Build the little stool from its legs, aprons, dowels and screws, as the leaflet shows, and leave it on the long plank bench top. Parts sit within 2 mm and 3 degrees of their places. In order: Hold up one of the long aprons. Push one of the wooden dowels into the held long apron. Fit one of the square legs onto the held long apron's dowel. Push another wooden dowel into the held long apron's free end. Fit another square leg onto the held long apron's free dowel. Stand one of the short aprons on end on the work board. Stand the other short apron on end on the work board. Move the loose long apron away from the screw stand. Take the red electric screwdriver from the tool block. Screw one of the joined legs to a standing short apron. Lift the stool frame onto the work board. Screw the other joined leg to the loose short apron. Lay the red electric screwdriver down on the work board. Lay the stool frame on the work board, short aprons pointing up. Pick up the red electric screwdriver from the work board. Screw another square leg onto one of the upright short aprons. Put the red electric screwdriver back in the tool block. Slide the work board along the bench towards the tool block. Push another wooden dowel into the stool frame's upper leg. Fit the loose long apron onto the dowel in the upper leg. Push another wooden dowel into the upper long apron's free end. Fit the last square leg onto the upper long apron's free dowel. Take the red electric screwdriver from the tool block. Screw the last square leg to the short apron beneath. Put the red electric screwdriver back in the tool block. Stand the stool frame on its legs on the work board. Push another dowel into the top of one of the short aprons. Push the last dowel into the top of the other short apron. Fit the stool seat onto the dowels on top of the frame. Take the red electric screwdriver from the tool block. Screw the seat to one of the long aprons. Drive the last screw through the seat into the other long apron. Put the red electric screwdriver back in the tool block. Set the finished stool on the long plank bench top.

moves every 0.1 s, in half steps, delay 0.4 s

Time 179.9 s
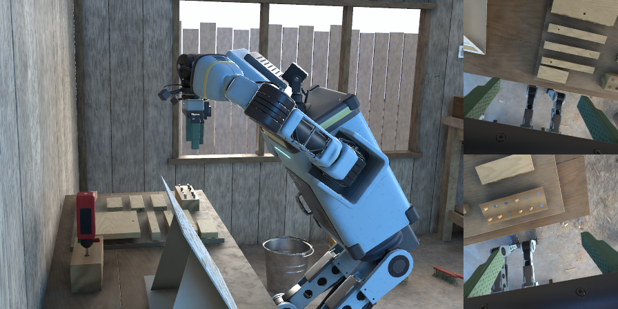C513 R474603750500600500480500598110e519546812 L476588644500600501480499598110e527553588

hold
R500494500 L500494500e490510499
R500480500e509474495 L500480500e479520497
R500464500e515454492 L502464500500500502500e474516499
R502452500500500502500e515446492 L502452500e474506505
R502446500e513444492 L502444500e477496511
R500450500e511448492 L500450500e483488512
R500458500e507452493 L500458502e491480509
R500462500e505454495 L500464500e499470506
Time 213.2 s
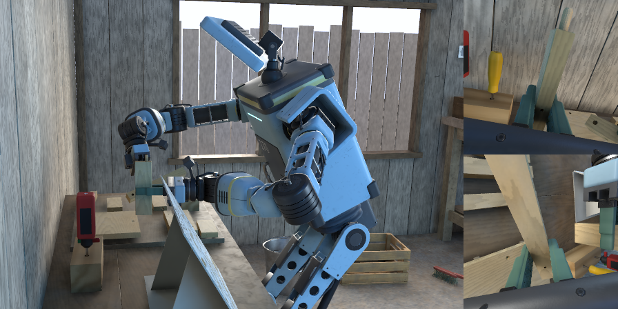C513 R439624659528572437514432428023e450588766 L439617625401501488488501599015e544605574

R489474508505536447500
R489472510507536449500
R489472510507534447500
R491472507507532447500
R489474510509530444500
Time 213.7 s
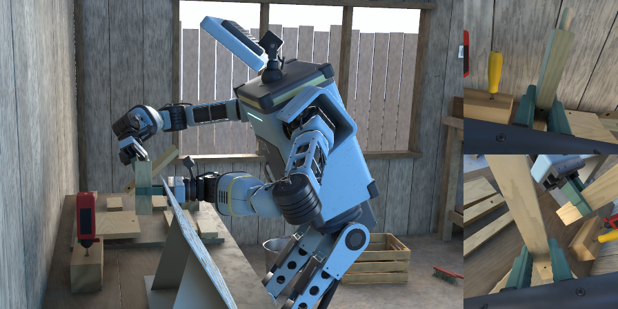C513 R437618660533562429462439430023e450588770 L439617625401501488488501599015e544605574

R489472510509528444500
R489472510509526444500
R489472508510526442500
R489470510512524440500
R489470510512522442500
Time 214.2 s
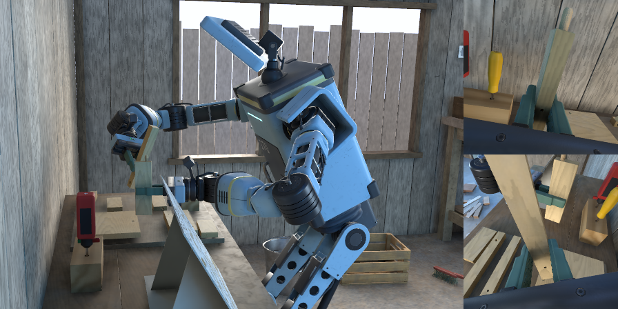C513 R434610663538548421420475446023e450588773 L439617625401501488488501599015e544605574

R489472510510520442500
R489472510510518440500 L499500504
R489472510512516440500 L494500529
R489470510514514440500 L487500556
R487472510514512440500 L483500573
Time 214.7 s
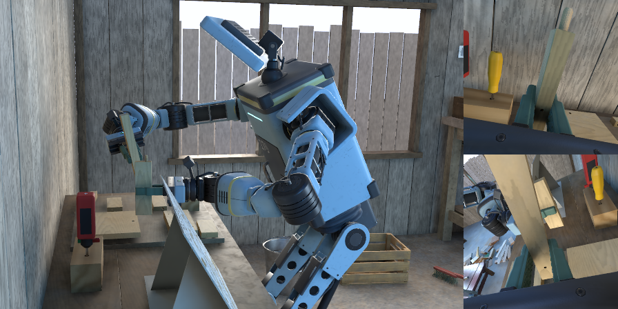C513 R431602666543533416411533468023e450588776 L439617625401501488488501599015e544605574

R489472511514510440500 L482500577e435538543
R489472510514508440500 L482500579502500500500e434534547
R489472510514508440500 L482500579e438534553
R489470510514506438500 L480498579e441532558
R489472510512506440500e499478504 L482500579e444530562
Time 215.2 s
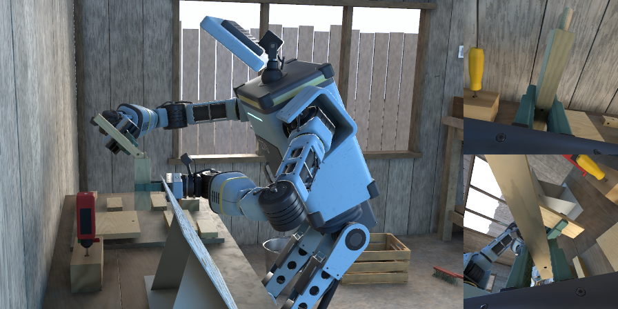C513 R428595668546519413437576483023e450587777 L436617637401501488488501599015e536611579

R491476507512504450500e497454506 L482500577e448526563
R493482507509502462500e497446504 L482500577e450524565
R495490505505502479500e498466502 L484498575e454520565
R496498503501502492500e500488502 L485498567e462514560
L491498540e478508535
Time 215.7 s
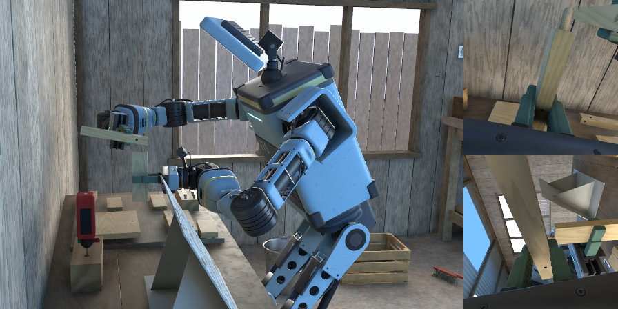C513 R425587671547503412487599497023e450585777 L431617658401502488488500599015e520620593

L498500512e493502511
hold
hold
R498508500500500502500
R494518501503498504500
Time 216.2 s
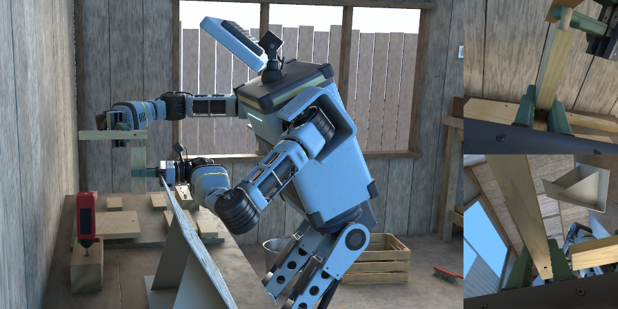C513 R424586672546500411501600500023e449577778 L428617674401502487487500599015e509625609

R496522501
R500522498502500502500 L500500500
R500526500503500504500
R500532500503500508500
R500540500505500509500
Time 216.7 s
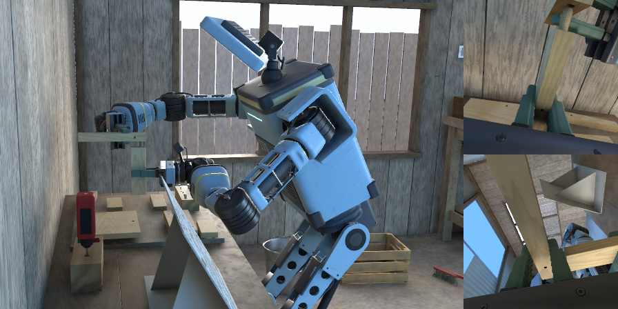C513 R423588672547501412499600501023e449578777 L428617674401502488488500599015e509624608

R500544500508500513500
R502550500508500515500
R502554502510500515500
R502550502510500515500
R502540502
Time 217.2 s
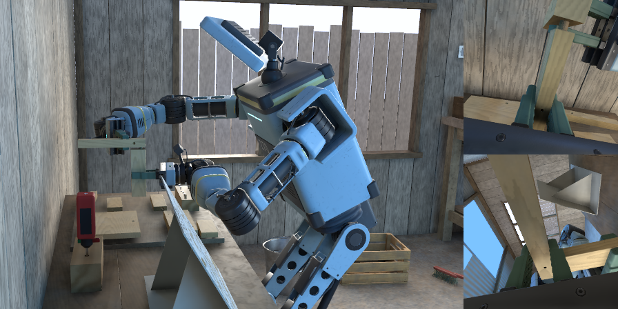C513 R423592671547501411498600501023e449580776 L428619674401502488488500599015e509625608

R502520502507500505500
R502500502504500499500
R504486501501500496500
R502478500499500494500
R502484500
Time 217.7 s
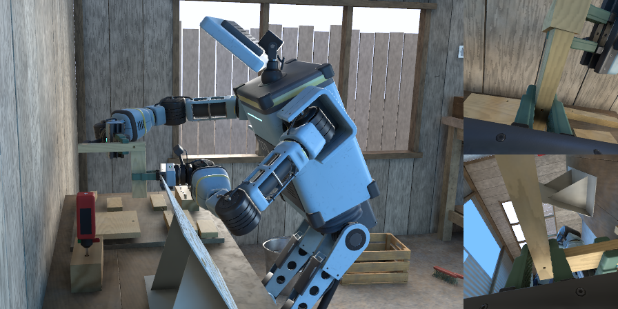C513 R423594671546502411497600501024e450581776 L428619674401504488488500599015e510625608

hold
hold
R502496500497500494500
hold
hold
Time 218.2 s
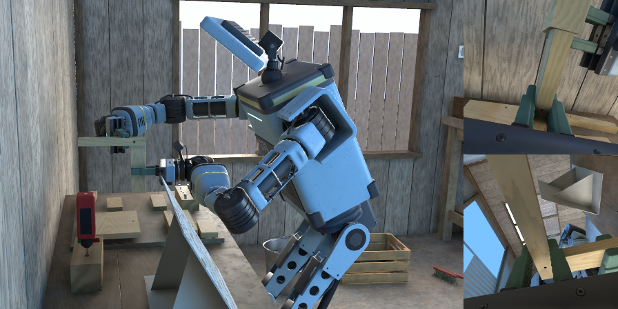C513 R423591672546501411499600501023e449580777 L428616674401501488488500599015e509624608

R500500500500500500500
hold
hold
hold
hold
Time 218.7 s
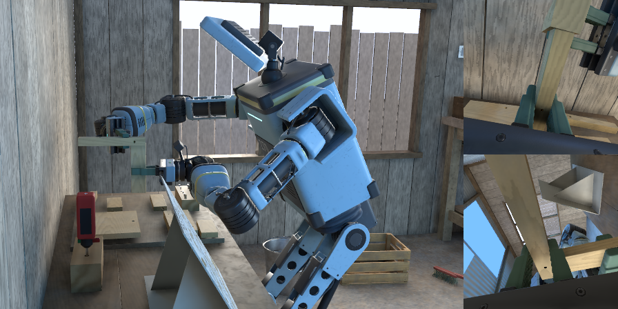C513 R423591672546500411499600500023e449580777 L428615674401501488488500599015e509624608

R500498500500500498521
hold
hold
hold
R497500506500500498500
R488498528499500496500
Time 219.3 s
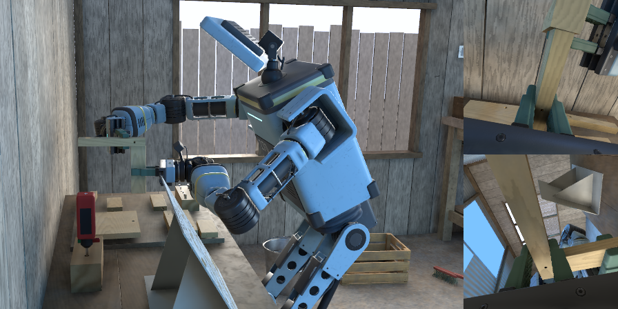C513 R423590672546500411499600500031e449580777 L428616674401501488488500599015e509624608

R482498549500500502478
R494500559504498518500
R518502556506494533500 L500500500496500501500
R543504549510492547500 L502500500482500498500
R560506542514492557500 L502500500463500497500
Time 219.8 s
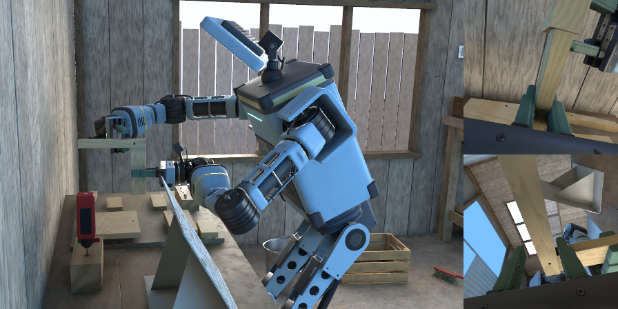C513 R422590674546500411501600500044e450580778 L428617674401502488488500599015e509624608

R564504540514488561500 L502498500447500495500e481472492
R564506542514484561500 L502500500436498492500
R562508540516480558500 L500500500432500493500e477462493
R560514540516476558500 L500500500430500493500
R556524539517472554500 L500500498430500493500
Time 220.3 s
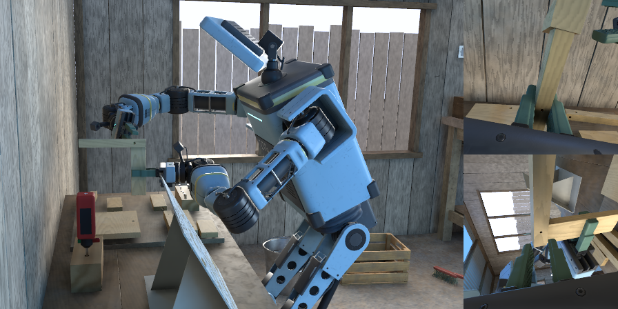C513 R428591688546522414468595507022e452571794 L428617674401501488488514598015e508623608

R551538538519470552500 L502500500432500491500e477462497
R547548534519466550500 L502500500432498493500
R543556533520464548500 L500498500430498493500e476460501
R541560533522462547500 L500500500430500493500
R539562533522460545500 L500498500432500493500e478458503
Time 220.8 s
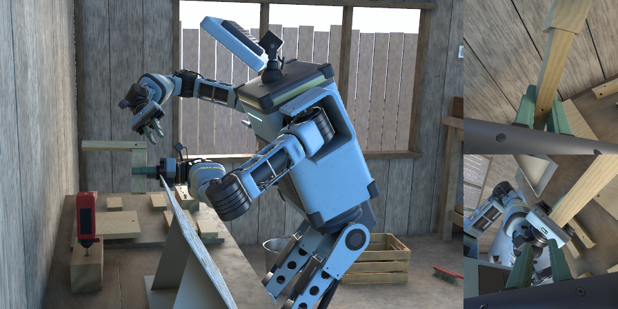C513 R445594698540557428422563507022e458557806 L428617674401500488491570571015e503614606

R539562533524458541500e503462475 L502500500432498493500
R539562533525456537500e499462466 L502500500432498491500
R537560533527454535500e496466458 L502500500432498491500
R537560533529454533500e492476453 L500500500432500493500
R537558533528454531500e492474443 L500500500430500493500
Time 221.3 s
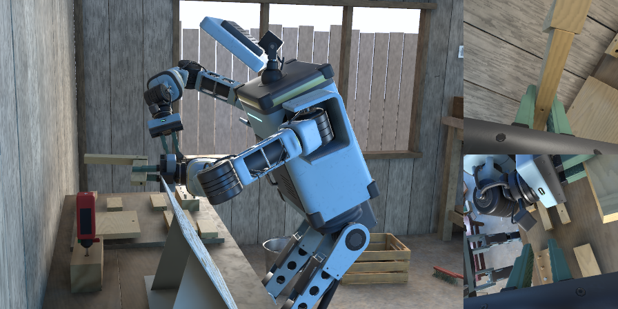C513 R456610707527584454404523485022e461549806 L428617674401499488497599515015e497603605

R534552532528456529500 L502498500430498493500
R528542527523462523500 L502498500432498493500
R521530519518472516500 L502500500432498493500e482454518
R511516511 L500500502432498493500
L500500502432498491500
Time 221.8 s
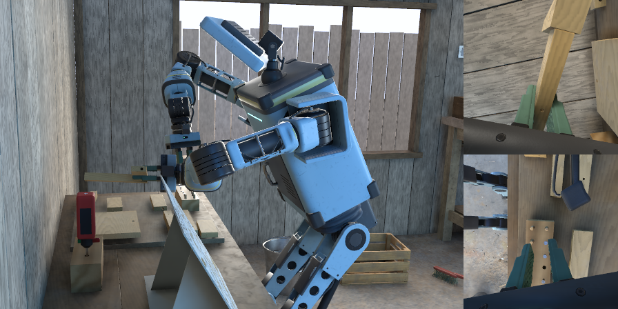C513 R468628717508599488417500445022e459539791 L429617674401499488505584446015e490589609

R500500500500500500500 L500500500432498491500e492472513
L502498500437498494500e495484507
L502500500449500495500e500502500
L500502500463500497500
L500500500482500498500
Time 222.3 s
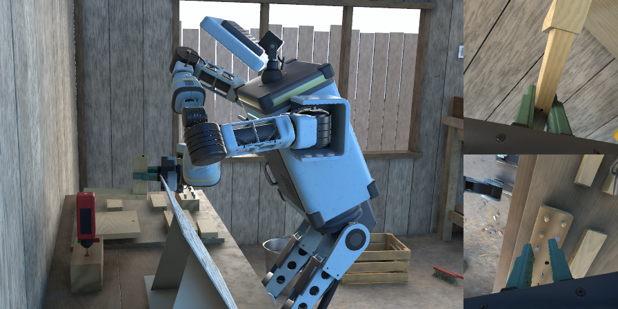C513 R471633720500600500427500432022e459538784 L429617674401498487511540409015e487580613

hold
L500498500
hold
hold
R500518500
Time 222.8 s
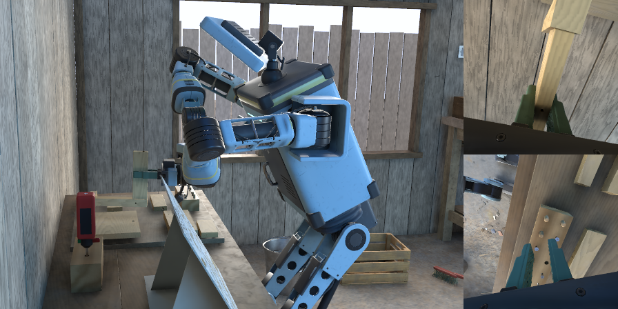C513 R471633720500600500427500432022e459538784 L429617674401497488512500401015e486578614

R498534498
R498542498
R498544498 L500500500
R500540500
R500534500
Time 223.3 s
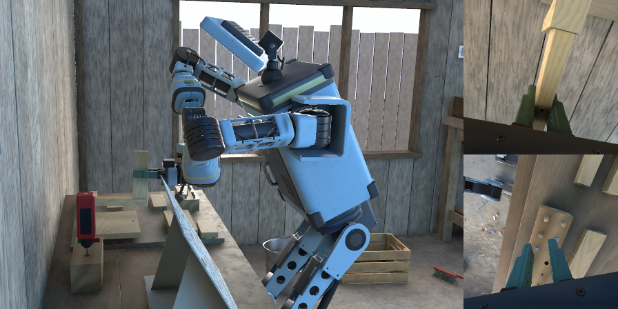C513 R471636720500600500427500432022e457540783 L429617674401498488512500401015e486578614

R500520500
hold
hold
R502500500500500500478
hold
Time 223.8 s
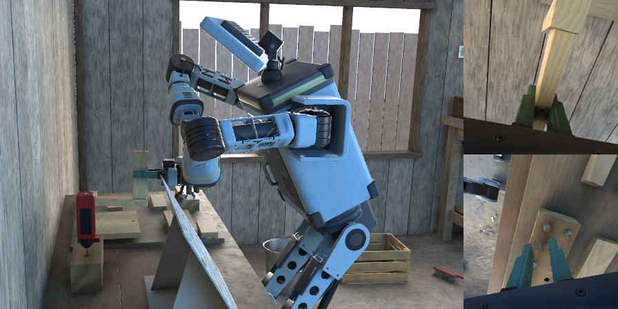C513 R471646720500600500427500432022e455546780 L429617674401498488512500401015e486578614

hold
hold
hold
hold
R498470500e510476511
R496440499500502500500e519458520
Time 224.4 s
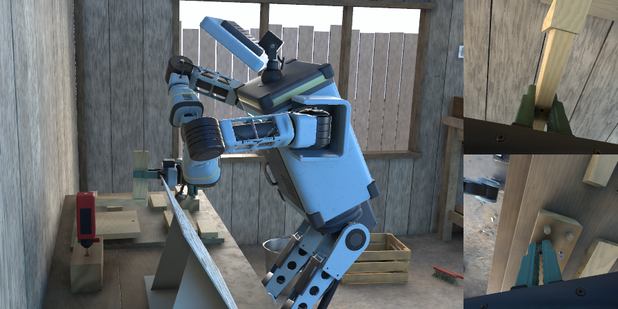C513 R471646720500600500427500432006e455546780 L429617674401498488512500401015e486578614

R488414487500506500500e523452523
R480402474500512500500e524454515
R469394462502518500500e525452503
R461392453502522500500e523456491
R461390449500522500500e522460483
R461390449500522500500
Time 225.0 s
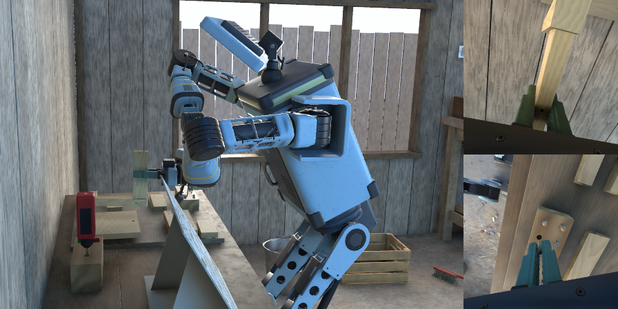C513 R470635719499600499426499433006e458539783 L429617674401498488512500401015e486578614

R457392447502524500500
R454398442502524500500
R444416431500526500500
R435436418500526502500
R427468409500526502500
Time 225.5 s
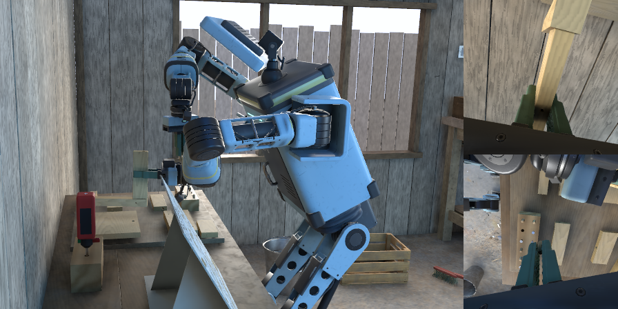C513 R461605707500600500414500448006e464527780 L429617674401498488512500401015e486578614

R427494407500522502500
R437508420500518502500
R452510440500514502500
R474508469500508502500
R491506491
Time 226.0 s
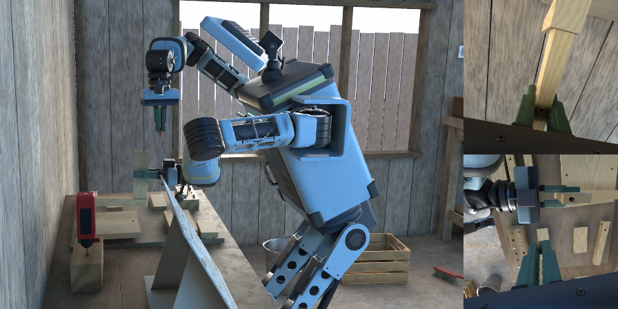C513 R445585687500600500405500470006e466525761 L429617674401498488512500401015e486578614

R498502500
hold
hold
R504518497498500502500
R506534497
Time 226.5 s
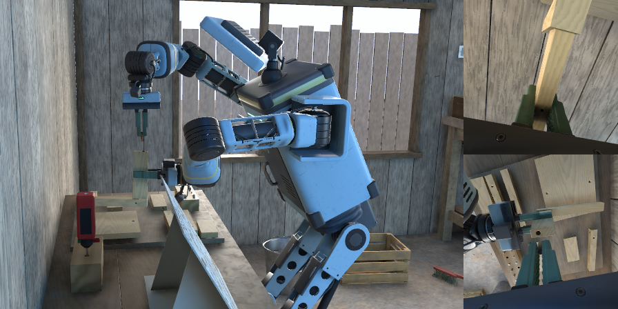C513 R435586674500600501402500480006e466532744 L429617674401498488512500401015e486578614

R506536497
R504526497500500502500
R502520498
R502518498
R500524500
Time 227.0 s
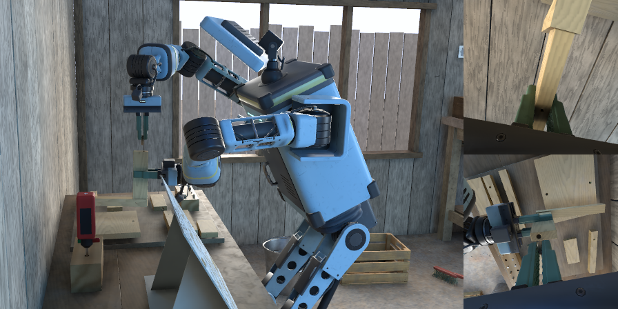C513 R436590674499600500402499480006e465533745 L429617674401498488512500401015e486578614

R498530500
R498536500
R500540500500500500500
R500534500
hold
